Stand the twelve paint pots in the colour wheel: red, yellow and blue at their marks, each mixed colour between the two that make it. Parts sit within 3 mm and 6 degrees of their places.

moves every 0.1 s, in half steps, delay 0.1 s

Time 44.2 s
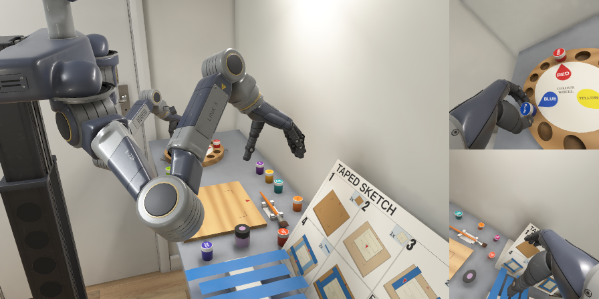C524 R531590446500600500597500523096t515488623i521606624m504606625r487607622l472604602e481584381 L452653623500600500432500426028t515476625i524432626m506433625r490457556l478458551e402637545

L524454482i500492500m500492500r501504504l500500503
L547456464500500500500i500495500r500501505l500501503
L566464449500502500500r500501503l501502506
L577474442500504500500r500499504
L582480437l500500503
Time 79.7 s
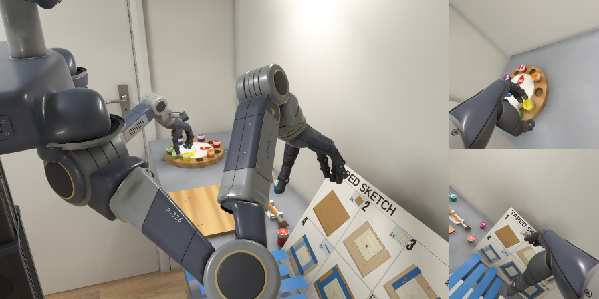C524 R544589413500600500590500543096t515488623i521606624m504606625r487607622l472604602e509584338 L464643573500600500446500416044t515483625i524424625m506424625r490459563l478460556e396629508

L556488415500516500500t500499500r500500502e513504493
L556490415498514500500i500501500e514502499
L557492412498514500500r500500501e518502500
L557492412500516500500e520500499
L557494414500516500500e523500503
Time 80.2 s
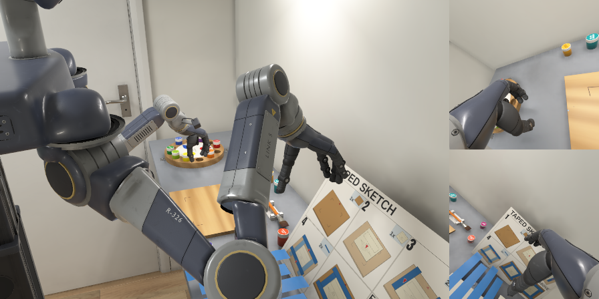C524 R544589413500600500590500543096t515488623i521606624m504606625r487607622l472604602e509584338 L480640549500600500435500424043t515482625i524424625m506424625r490459566l479461559e401631505

L557496414498516499500e526498506
L556496415500516498500e531496509
L556496415500514500500e536492512
L557498412500514500500e541490515
L557498412500514500500e545488514
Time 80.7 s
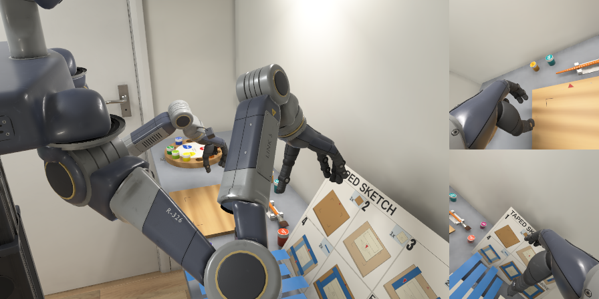C524 R544589413500600500590500543096t515488623i521606624m504606625r487607622l472604602e509584338 L496639526500600500425500434043t515482625i524425625m506424625r490459566l479461559e408630507

L555500413498516500500e548486513
L556498415498516499500e552484510
L556500415500516498500e557484507
L556502415500514498500e560482502
L557502414500514498500e563478497
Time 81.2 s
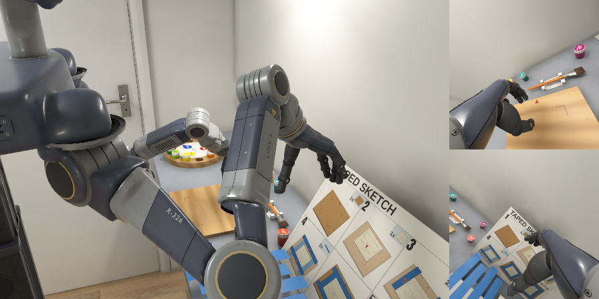C524 R544590413500600500590500543096t515488623i521606624m504606625r487607622l472604602e509584338 L512640502500600500416500446043t515482625i524425625m506424625r490459566l479461559e422626510

L557502414500516498500e564476493
L556504415500516500500
L554506415500514500500
L556508415500514498500
L556510415498516499500
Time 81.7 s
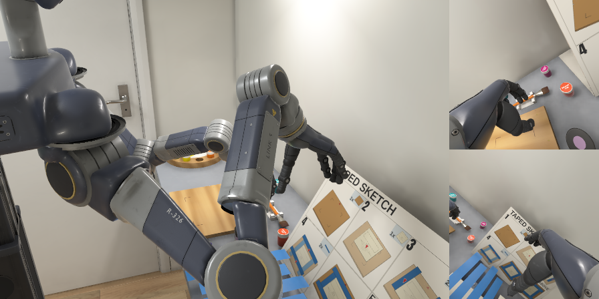C524 R544590413500600500590500543096t515488623i521606624m504606625r487607622l472604602e509584338 L530642476499600501409500459043t515482625i524425625m506424625r490459566l479461559e443618505

L552514417498516499500e555472470
L548518425500514498500e550474469
L536520446500510498500e535482473
L521520466500506498500
L507512486
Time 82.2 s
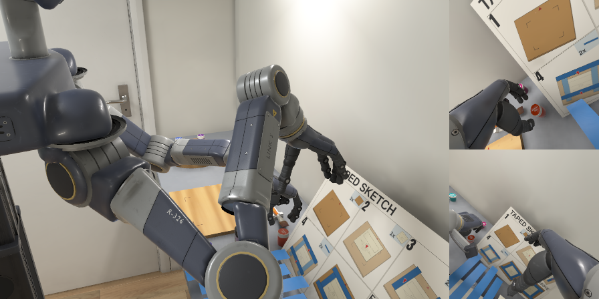C524 R544590412500600500590500543096t515488623i521606624m504606625r487607622l472604602e509584338 L541646459499600500405499469043t515482625i524425625m506424625r490459566l479461559e454613498

L500504498
hold
hold
hold
hold
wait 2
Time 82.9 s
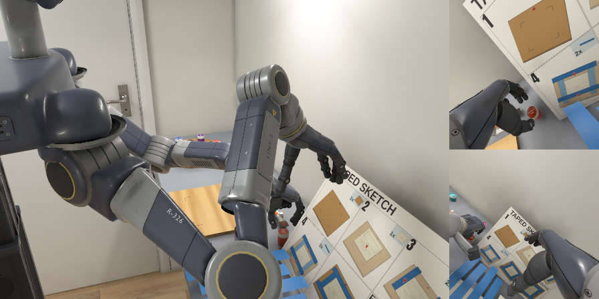C524 R544590412500600500590500543096t515488623i521606624m504606625r487607622l472604602e509584338 L542647458500600500405500469043t515482625i524425625m506424625r490459566l479461559e454613497

hold
L497508503
L497522505
L497530503
L496532501t500495500i500504500m500504500
L496526501t500494500m500505500
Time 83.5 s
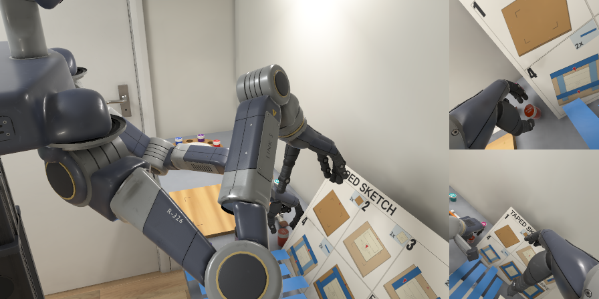C524 R544590412500600500590500543096t515488623i521606624m504606625r487607622l472604602e509584338 L542653459500600500405500469041t515481625i524426625m506425625r490459566l479461559e453615496

L498516500t500494500i500504500m500505500
L498506500t500495500i500504500m500505500
Lt500495500i500504500m500505500
Lt500495500i500504500m500505500
Lt500494500i500504500m500505500
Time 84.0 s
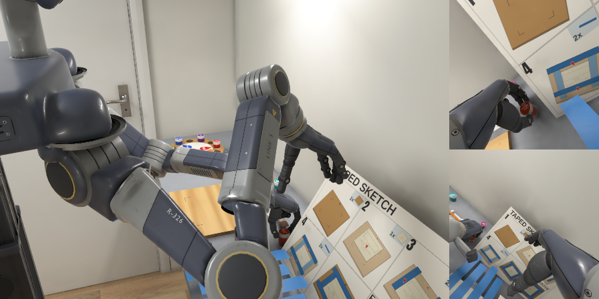C524 R544590412500600500590500543096t515488623i521606624m504606625r487607622l472604602e509584338 L542656459500600500405500469025t515473625i524432625m506433626r490459566l479461559e452616496

Lt500497499i500501500m500501500
Lt501491497i499503499m500503498r500500499l500500499
L497496503t501486495i499505498m500506497r500500497l500500497
L494478508t501485496i499507498m500507497l501500497
L492458518r500500497
L483448547r500500497l501499498
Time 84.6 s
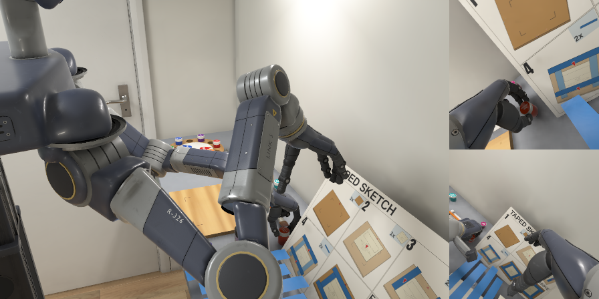C524 R544590412500600500590500543096t515488623i521606624m504606625r487607622l472604602e509584338 L541654459500600500405500469023t515471624i524432625m506434625r490459563l479461557e452615497

L473450576500498500500l500500498e474500545
L467460594r500500497l500500498e463504550
L464468599l500500498e455508546
L463476602500498500500r500499497l500499498e452510540
L463480602
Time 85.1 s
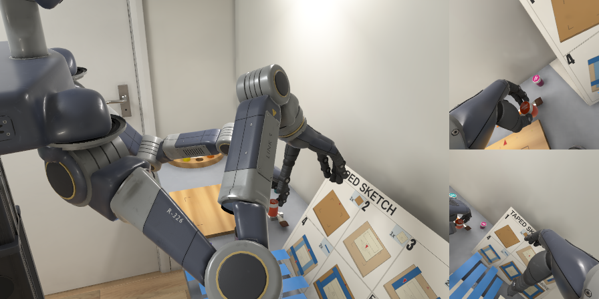C524 R544590413500600500590500544096t515488623i521606624m504606625r487607622l472604602e509584338 L535642479500600500405500468023t515471624i524432625m506434625r490460559l479460554e444616507

L463484602500498502500
L463484604r500499499l500499499
L463488604500498500500
L463490604500498500500e458498529
L463492604t501487496r499499499l500499499
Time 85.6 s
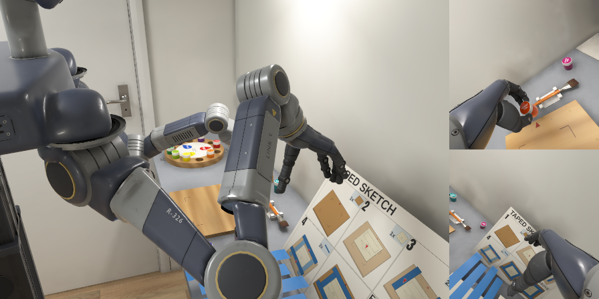C524 R544590413500600500590500543096t515488623i521606624m504606625r487607622l472604602e509584338 L525638507500600500406500467023t515471624i524432625m506434625r490458557l478459552e430619515

L463492604500498502500
L463494604500496500500
L465494603
L463496604e473486525
L463498604500498502500e476482526
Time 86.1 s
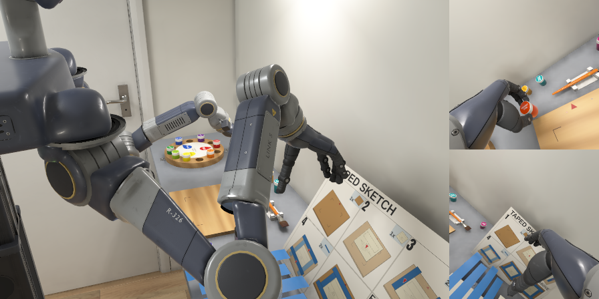C524 R544590413500600500590500543096t515488623i521606624m504606625r487607622l472604602e509584338 L515637538500600500406500465023t515471624i524432625m506434625r489457556l478458551e419617523

L463500604e479482526
L463500604502498500500e483482523
L463500604e487480524
L463502602500498500500e492476525
L463506602500496500500e496474526
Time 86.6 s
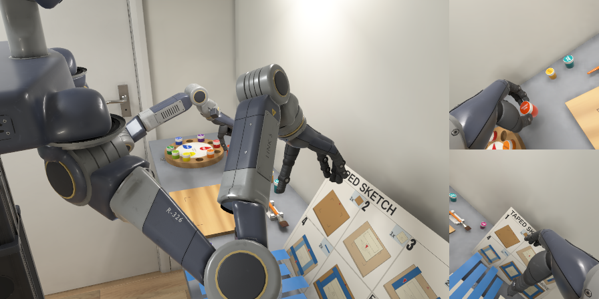C524 R544589413500600500590500543096t515488623i521606624m504606625r487607622l472604602e509584338 L506637564500600500407500464023t515471624i524432625m506434625r489457556l478458551e415613528

L465506601e500470525
L465510601e504466526
L464514599502498500500
L469520584
L476524563
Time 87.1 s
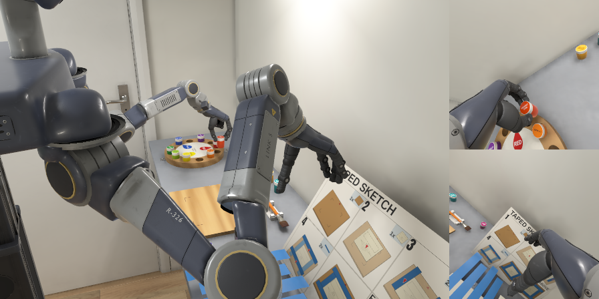C524 R544589413500600500590500543096t515488623i521606624m504606625r487607622l472604602e509584338 L497640592500600500408500462023t515471624i524432625m506434625r489457556l478458551e415605535

L488532534
L494534510502498500500
L500522498
hold
hold
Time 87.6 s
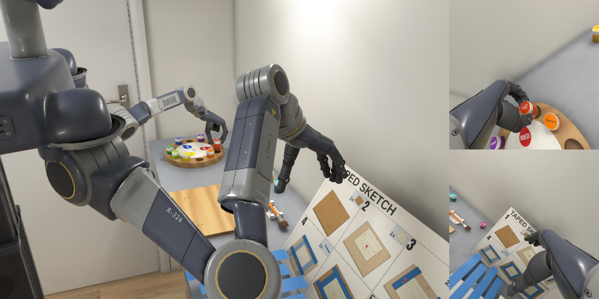C524 R544589413500600500590500543096t515488623i521606624m504606625r487607622l472604602e509584338 L494648601500600500408500461023t515471624i524432625m506434625r489457556l478458551e417603536

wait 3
L499498496
hold
L499498496
hold
hold
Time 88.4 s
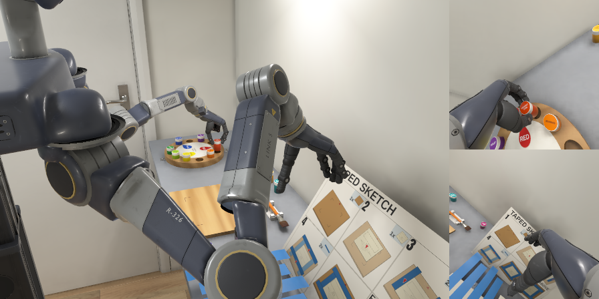C524 R544589413500600500590500543096t515488623i521606624m504606625r487607622l472604602e509584338 L494648601500600500408500461023t515471624i524432625m506434625r489457556l478458551e417603536

hold
L497498497
L495500495
L495502497
L497506497
L500512498
L500518498
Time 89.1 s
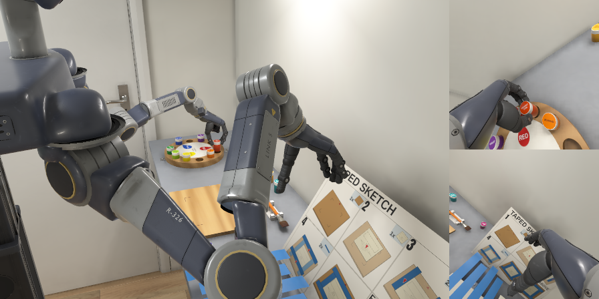C524 R544589413500600500590500543096t515488623i521606624m504606625r487607622l472604602e509584338 L494649600500600500408500461023t515471624i524432625m506434625r489457556l478458551e417604535

L498520499
L497520497
L498510499
L498502499
hold
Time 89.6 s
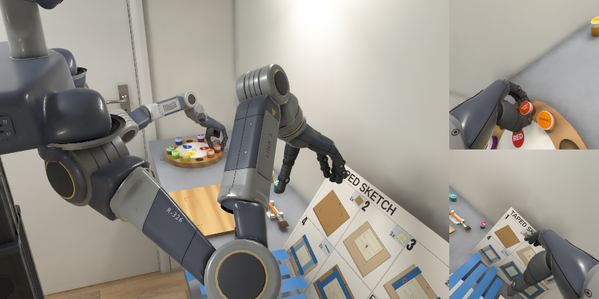C524 R544589413500600500590500543096t515488623i521606624m504606625r487607622l472604602e509584338 L494654600500600500408500461023t515471624i524432625m506434625r489457556l478458551e418605534

hold
Lt500491498i499506499m500505498
L500498498500498500500t500497499i500502499m500502499
Lt500501500i500499500m500499500
L500496498t500502500i500497500m500498500
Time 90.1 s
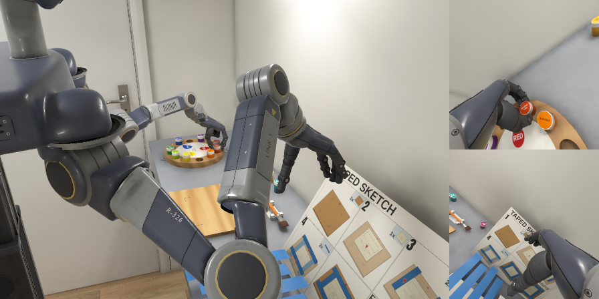C524 R544589413500600500590500543096t515488623i521606624m504606625r487607622l472604602e509584338 L494654600500600500408500460025t515472624i524432625m506433625r489457556l478458551e418605534

L498480499t500502500i500496500m500496500
L501460496t500504500i500496500m500496500
L515450478500496498500t500508500i500495500m500493500r500500503l501502503
L533450457500490500500r500501504l500501503e500500500
L549460441500482500500r500502507l500501504
